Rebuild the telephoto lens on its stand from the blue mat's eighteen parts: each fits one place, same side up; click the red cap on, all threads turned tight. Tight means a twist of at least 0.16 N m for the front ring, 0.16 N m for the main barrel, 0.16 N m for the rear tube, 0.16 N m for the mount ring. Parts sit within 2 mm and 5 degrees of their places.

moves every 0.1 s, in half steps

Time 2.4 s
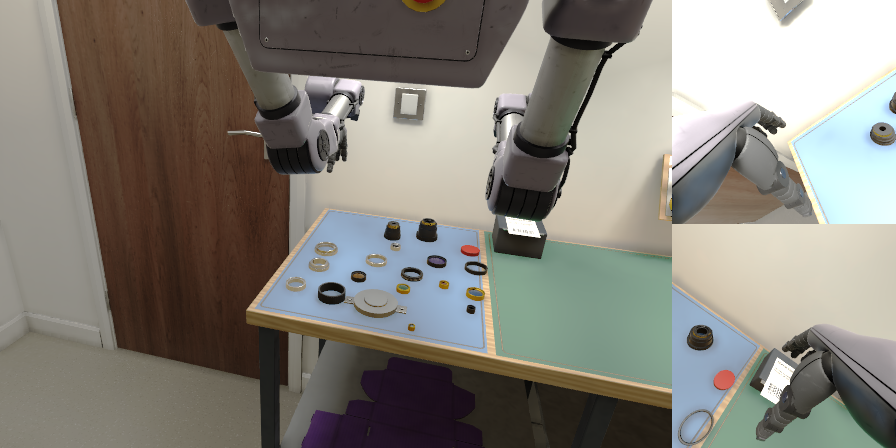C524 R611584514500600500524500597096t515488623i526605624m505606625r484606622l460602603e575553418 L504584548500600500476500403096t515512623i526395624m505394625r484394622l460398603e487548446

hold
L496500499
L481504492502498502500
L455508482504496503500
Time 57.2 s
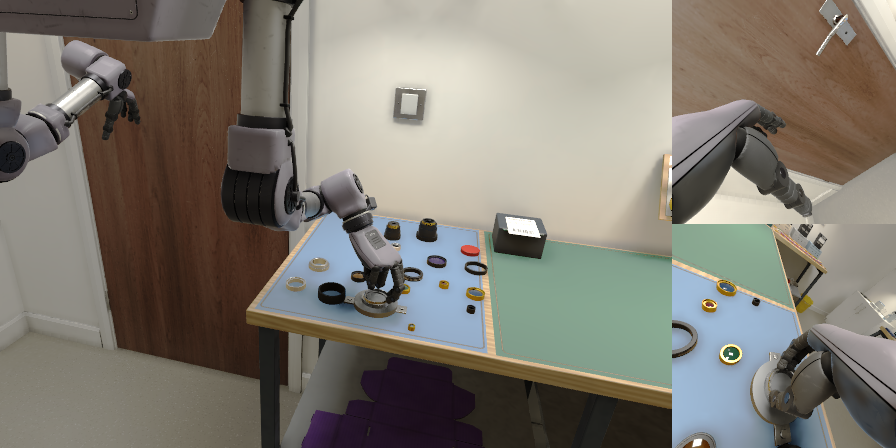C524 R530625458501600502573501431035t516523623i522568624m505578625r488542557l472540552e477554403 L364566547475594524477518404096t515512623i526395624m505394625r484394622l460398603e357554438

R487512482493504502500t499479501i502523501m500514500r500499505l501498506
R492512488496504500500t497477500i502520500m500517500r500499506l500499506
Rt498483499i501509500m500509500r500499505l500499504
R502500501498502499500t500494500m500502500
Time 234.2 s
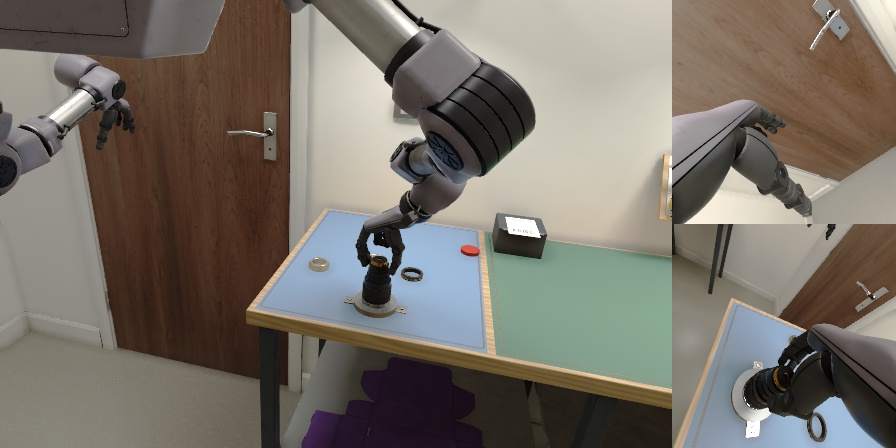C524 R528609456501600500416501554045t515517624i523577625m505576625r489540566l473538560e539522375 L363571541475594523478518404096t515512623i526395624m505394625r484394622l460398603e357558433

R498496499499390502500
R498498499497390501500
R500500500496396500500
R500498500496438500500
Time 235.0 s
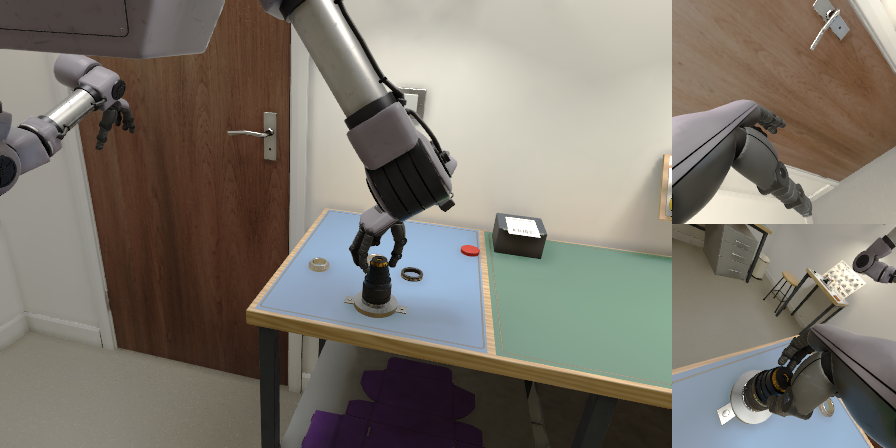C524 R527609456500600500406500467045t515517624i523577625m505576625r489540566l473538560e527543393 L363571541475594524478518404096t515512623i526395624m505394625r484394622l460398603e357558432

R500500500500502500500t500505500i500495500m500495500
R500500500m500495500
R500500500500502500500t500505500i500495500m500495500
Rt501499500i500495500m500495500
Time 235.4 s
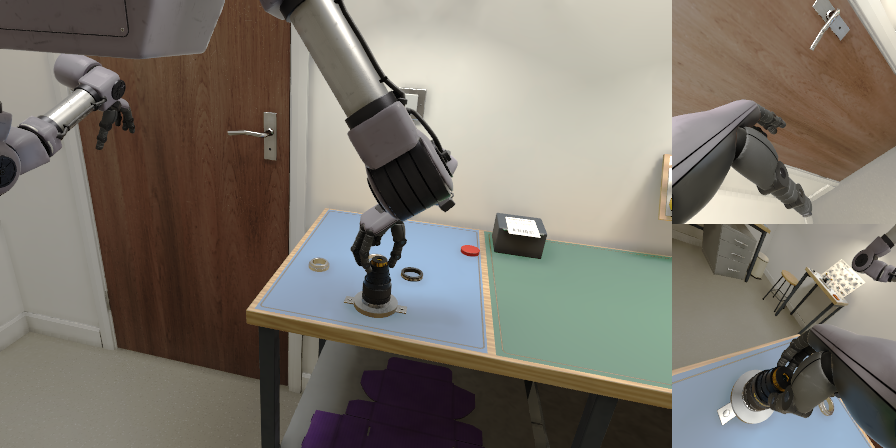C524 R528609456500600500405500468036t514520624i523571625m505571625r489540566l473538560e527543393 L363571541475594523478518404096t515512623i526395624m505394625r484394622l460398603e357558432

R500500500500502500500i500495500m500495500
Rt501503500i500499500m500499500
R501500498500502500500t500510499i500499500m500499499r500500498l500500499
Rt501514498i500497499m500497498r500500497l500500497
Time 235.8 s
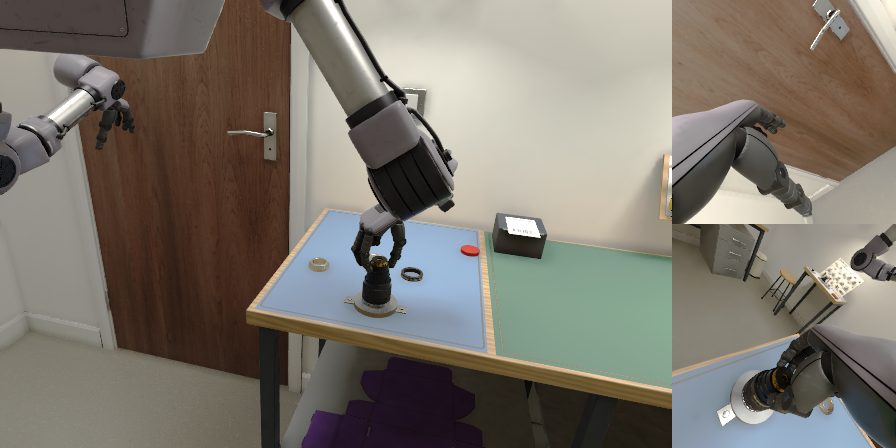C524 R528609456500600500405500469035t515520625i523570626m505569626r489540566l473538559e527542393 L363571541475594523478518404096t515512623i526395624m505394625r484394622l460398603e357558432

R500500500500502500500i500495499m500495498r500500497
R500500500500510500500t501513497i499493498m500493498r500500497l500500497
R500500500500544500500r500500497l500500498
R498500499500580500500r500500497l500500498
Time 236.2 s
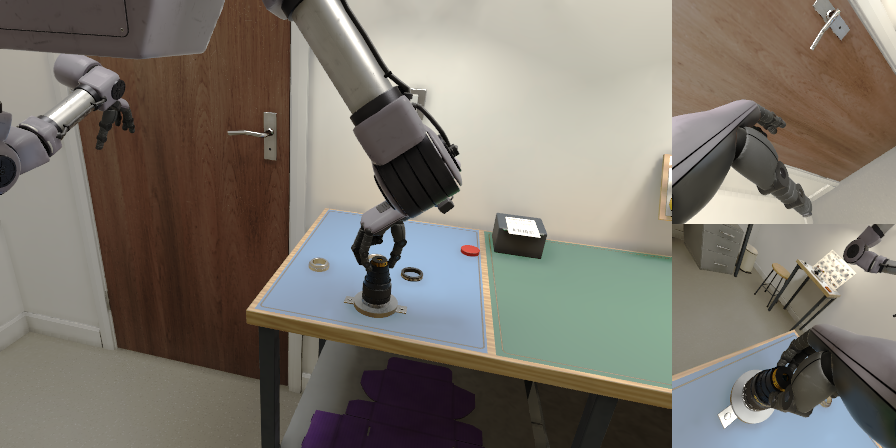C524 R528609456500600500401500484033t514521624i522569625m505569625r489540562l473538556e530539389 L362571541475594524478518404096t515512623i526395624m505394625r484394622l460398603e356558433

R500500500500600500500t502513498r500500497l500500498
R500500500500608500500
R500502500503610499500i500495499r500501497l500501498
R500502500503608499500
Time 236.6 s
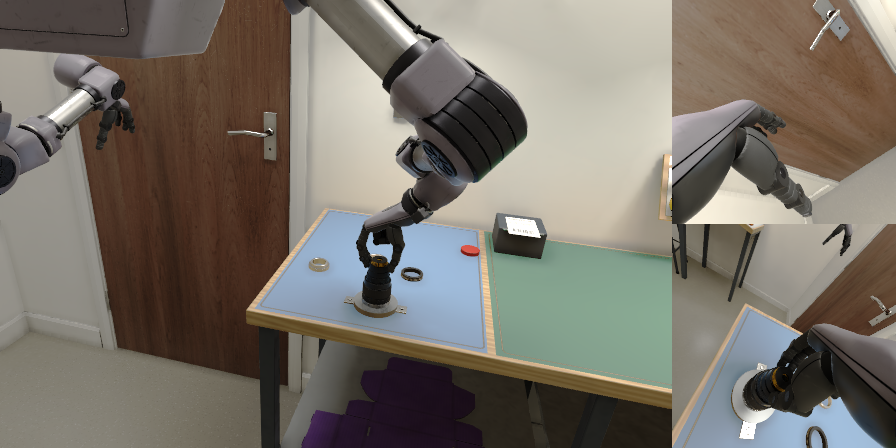C524 R528609456500600499418501558033t514521624i522569625m505569625r489540558l473538554e539521374 L363571541475594523478518404096t515512623i526395624m505394625r484394622l460398603e356558433

R500502500502604501500
R498502499502598501500r500501499l500501498
R498500499503596499500
R497500501501598498500
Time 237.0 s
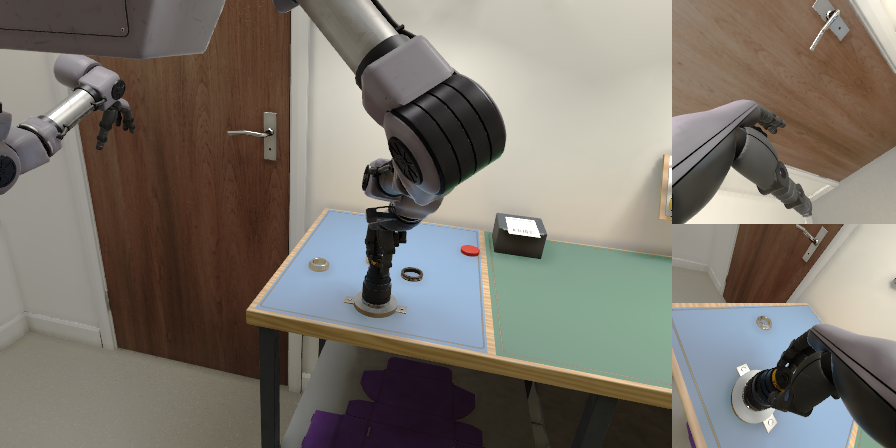C524 R528609456499600500480500598033t514521625i522569625m505569625r488542556l472539551e526524361 L363571541475594523478518404096t515512623i526395624m505394625r484394622l460398603e356558432

R499502502501602498500r500501499l500501499
R499502502501606498500
R499502502501608498500
R499502502501612498500
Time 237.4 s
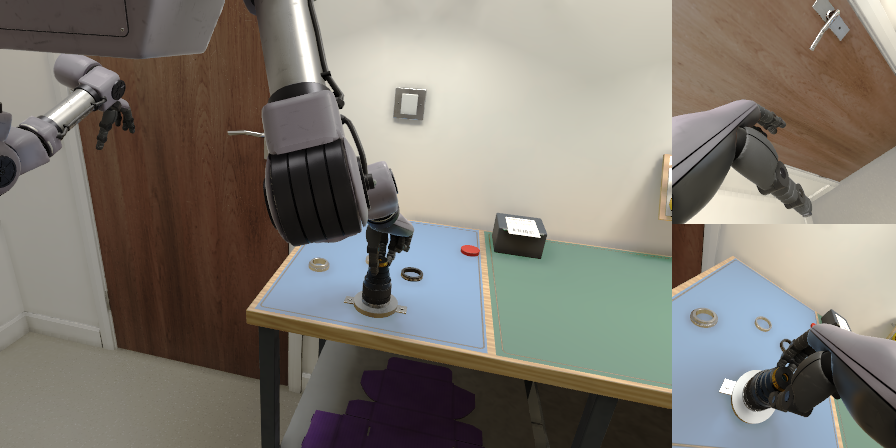C524 R528609456499600500556500583033t514521625i522569625m505569625r488543555l472540550e495539360 L363571541475594524478518404096t515512623i526395624m505394625r484394622l460398603e357558432

R499500502498610499500
R499502502498610499500
R499502502498610499500
R499500502498610499500
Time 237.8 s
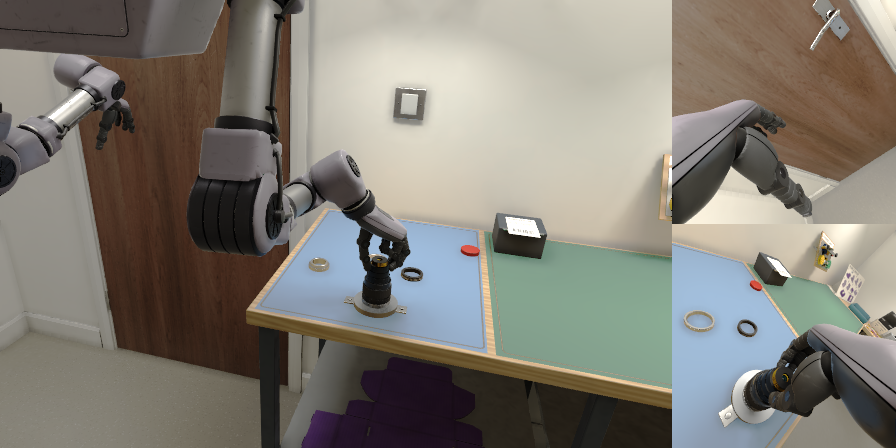C524 R528609456499600501599501516033t514521625i522569625m505569625r488543555l472540550e473551376 L363571541475594524478518404096t515512623i526395624m505394625r484394622l460398603e357558432

R499502502498612499500
R499502502498612499500
R499500502498584499500
R499500502498542499500
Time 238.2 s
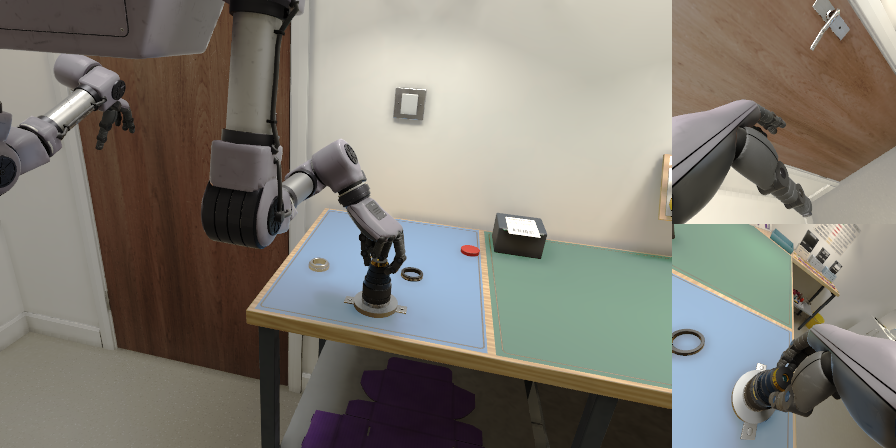C524 R528609456500600501582500443033t513521625i522569625m505569625r488543555l472540550e473558396 L363571541475594524478518404096t515512623i526395624m505394625r484394622l460398603e357558432

hold
Rt504513498
hold
Rt502507499i500497499m500497499
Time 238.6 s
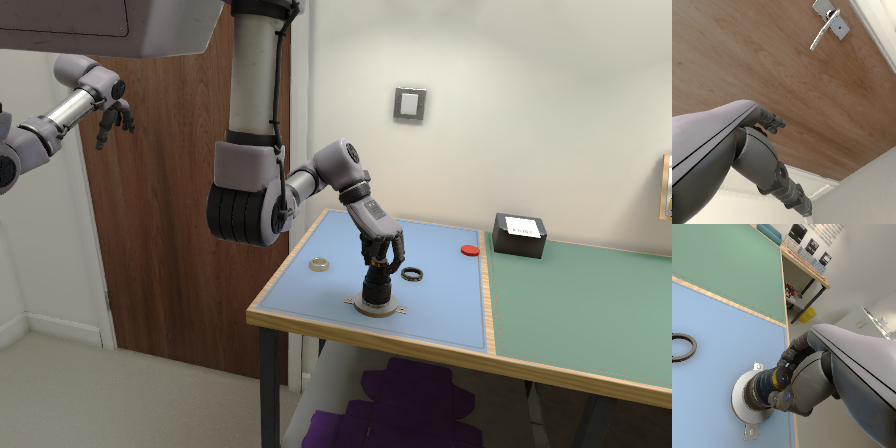C524 R528609456500600500580500440033t514521625i522569625m505569625r488543555l472540550e473558397 L363571541475594523478518404096t515512623i526395624m505394625r484394622l460398603e357558432

Rt499500500i500499500m500499500
Rt499499500i500501500m500501500
R501500503502498501500
R501500503500478500500t500499500i500501500m500501500
R500500500500444500500i500501500m500501500
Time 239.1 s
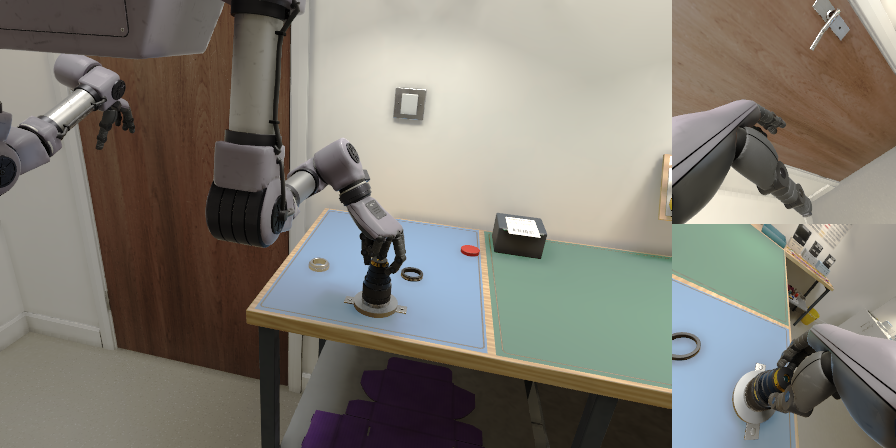C524 R528609456500600500584500446036t513520625i523571625m505571625r488543555l472540550e473558396 L363571541475594523478518404096t515512623i526395624m505394625r484394622l460398603e357558433

R498502499500418500500t500495500i500505500m500505500r500500501
R499502497500408500500t501496500m500506500r500498505l500499504
R500500500502408501500t501498500i500504500r500497506l501497505
R500498500502406501500m500501500r500498507l501498506
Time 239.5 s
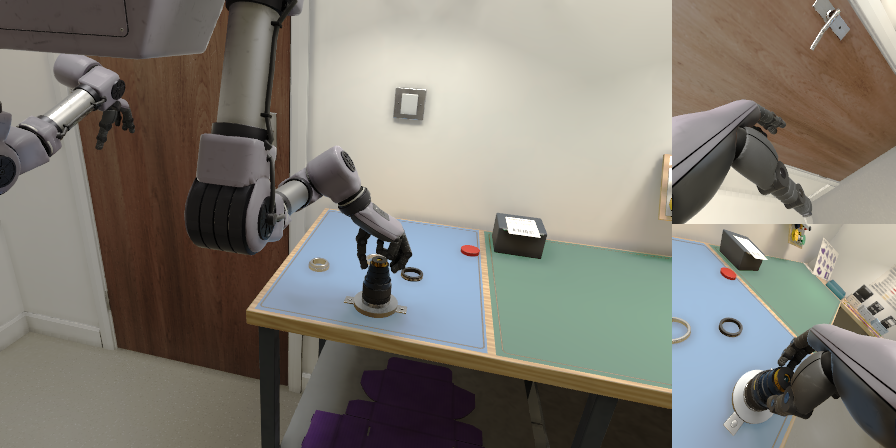C524 R528609457499600500600501509045t514516625i523576625m505577626r489541560l473539554e472552379 L362571541475594523478518404096t515512623i526395624m505394625r484394622l460398603e356558433

R498498499503408499500t501501500r500500505l500499505
R498500499503408499500r500500504l500500504
R499500497502406501500
R498498499502406501500
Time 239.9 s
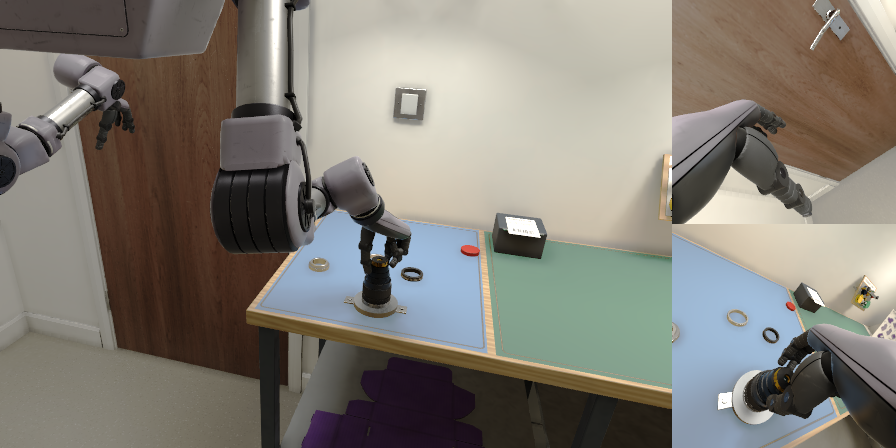C524 R528609457500600500571500571045t515517625i523576625m505576626r489540565l473537559e487543363 L362571541475594523478518404096t515512623i526395624m505394625r484394622l460398603e356558433

R498498499502428501500
R500500500501468503500
hold
hold
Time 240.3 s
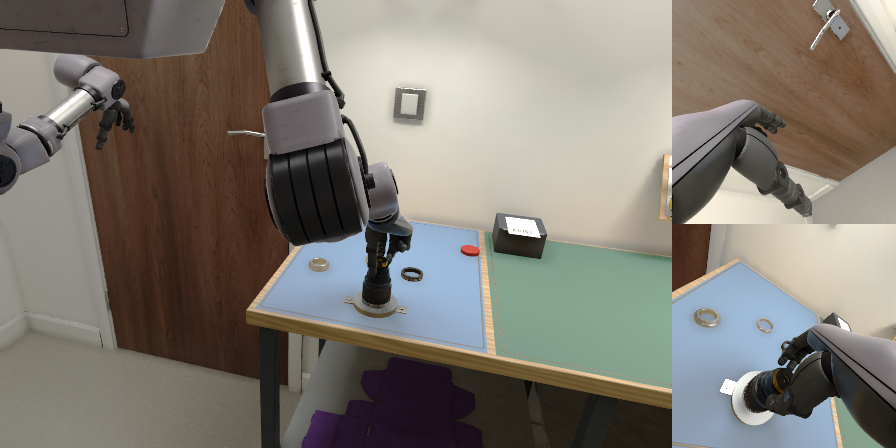C524 R528609457500600500544500590045t515517625i523576625m505576626r489540566l473537559e499537359 L363571541475594523478518404096t515512623i526395624m505394625r484394622l460398603e356558433

R499500497500500500500
Rt500504500i500496500m500496500
R500500500t500506500i500495500m500495500
R502500501500502500500i500495500m500495500
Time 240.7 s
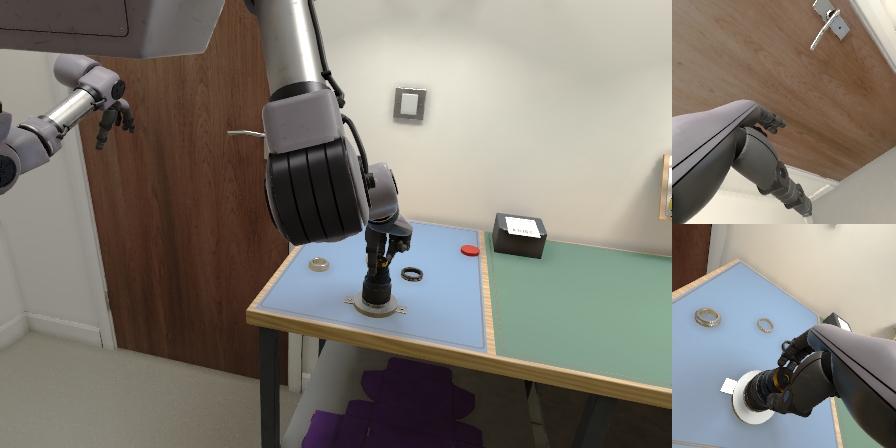C524 R528609456500600500544500590039t515520625i523573625m505573626r489540566l473537559e499537359 L363571541475594523478518404096t515512623i526395624m505394625r484394622l460398603e357558433

Rt500501500i500495500m500495500
R500500500500502500500i500495500m500495500
Ri499495500m500494500
R500500500500502500500t500508499i500497500m500497499
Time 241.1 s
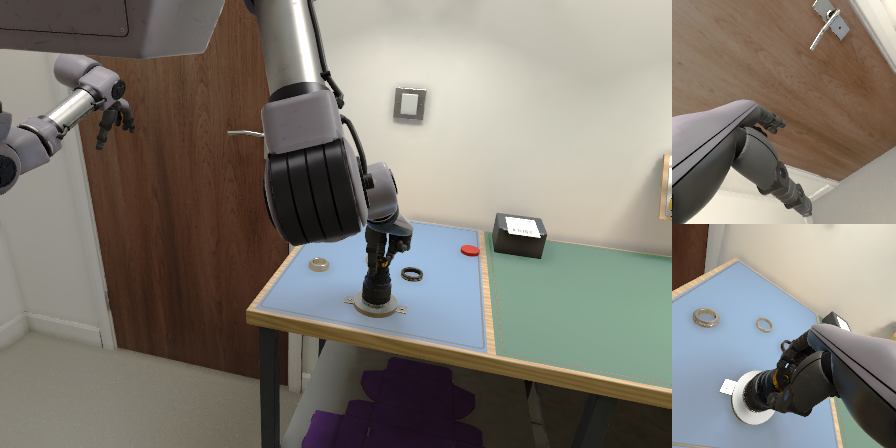C524 R528609457500600500545500589034t515519625i522568626m505569626r489540566l473537559e498537359 L363571541475594523478518404096t515512623i526395624m505394625r484394622l460398603e357558432

Rt501522495i499492498m500492497r500500498l500500498
R498502499500502500500t503534489i499486495m500487494r500500497
R500500500500502500500t504536487i499484494m500484493l500500497
R500500500500512500500t504536487i499482494m500482492r500500497
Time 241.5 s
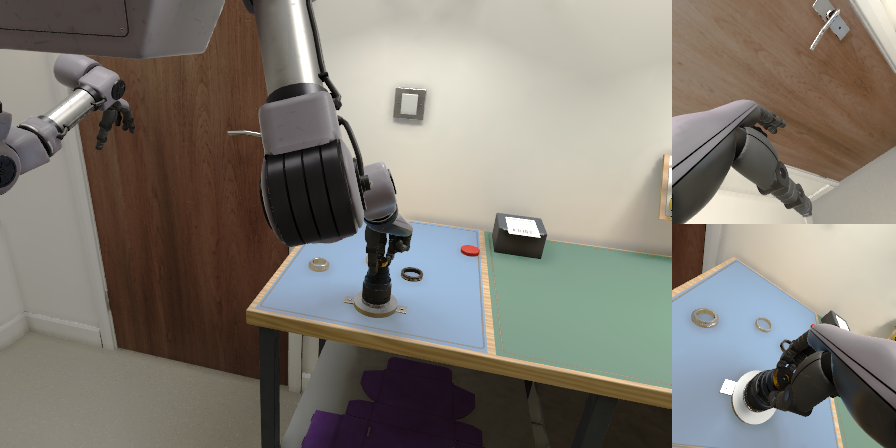C524 R528609456500600500546500589031t514522624i522568625m505569626r489540563l473538557e498538359 L363571541475594523478518404096t515512623i526395624m505394625r484394622l460398603e357558432

R502500501500528500500r500500497l500500498
R502500501500540500500m500481492l500500498
R502500501500550500500t505535487r500501497l500500498
R502500501498554499500
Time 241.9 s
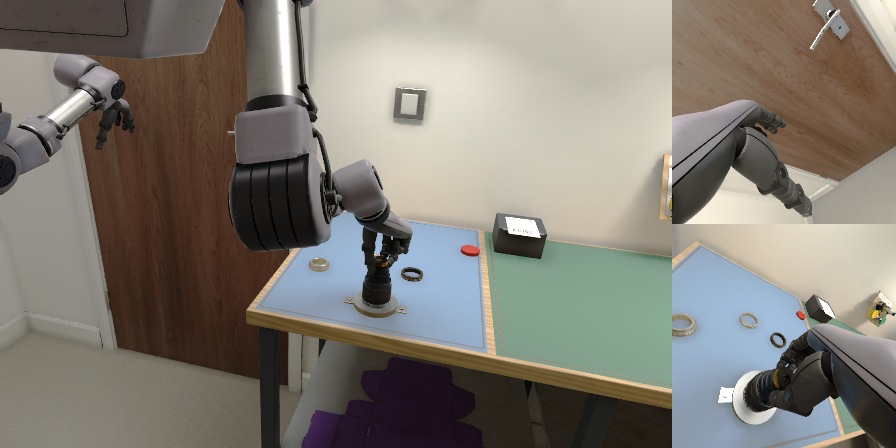C524 R528609456500600501570499572031t514522625i522568625m505569626r489540560l473538554e488542362 L362571541475594524478518404096t515512623i526395624m505394625r484394622l460398603e357558432

R502500501498554499500r500501497l500501498
R502500501500554500500
R500500500500554500500
R500500500499554502500r500501499l500501498
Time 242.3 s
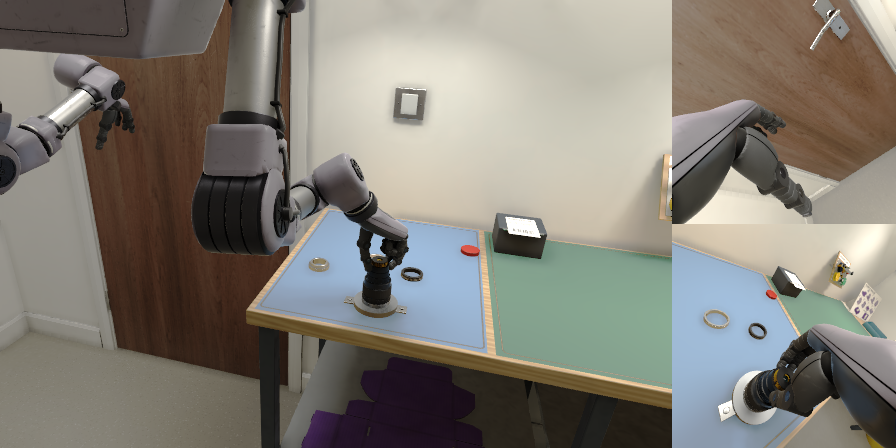C524 R528609457500600501593499538031t514523624i522568625m505569626r488541557l473538553e476549371 L362571541475594524478518404096t515512623i526395624m505394625r484394622l460398603e357558432

R503500499499556502500
R501500498498556499500
R501500498498554499500t509536487i499484495r500501499l500501499
R501502496499550502500
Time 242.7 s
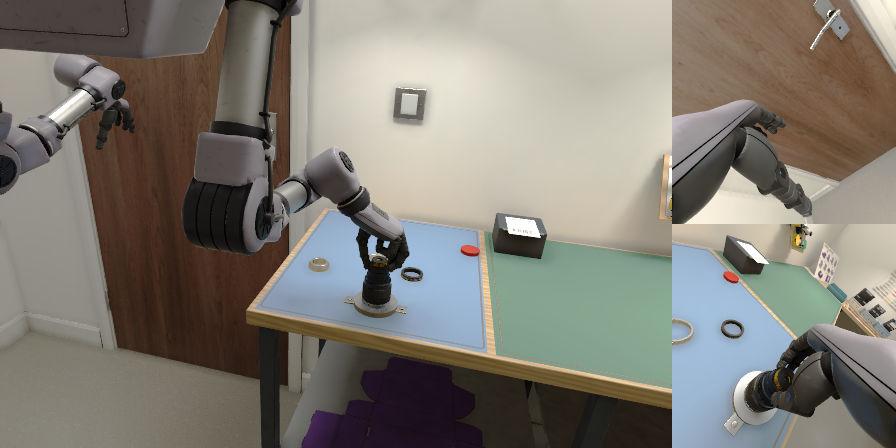C524 R528609457501600501600499497031t511522624i522567625m505569626r488542556l472539551e471553382 L362571541475594524478518404096t515512623i526395624m505394625r484394622l460398603e357558432

R500502496499542502500
R500502496497528501500
hold
R498502493499504502500
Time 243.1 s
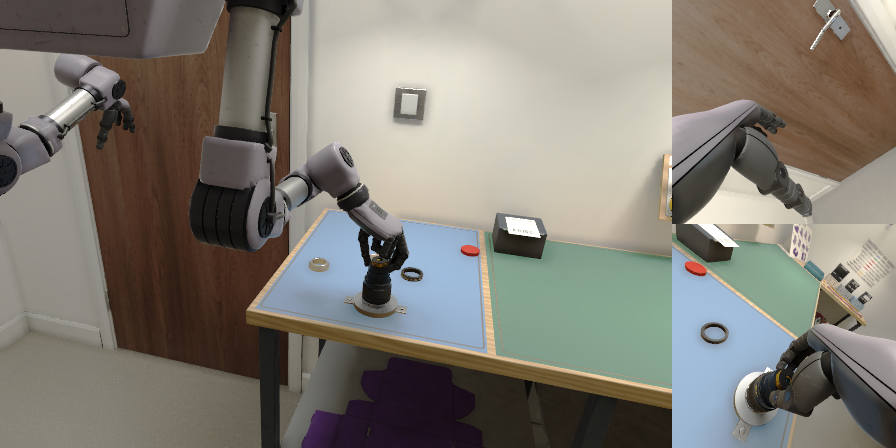C524 R528609457501600501597499477030t513523624i522566625m505569625r488543555l472540550e471555388 L363571541475594524478518404096t515512623i526395624m505394625r484394622l460398603e357558432

hold
hold
Rt504519496i499493498m500490497
R498502493497502501500t501500500i500499500m500499500
R498502493497504501500t500499500i500501500m500501500
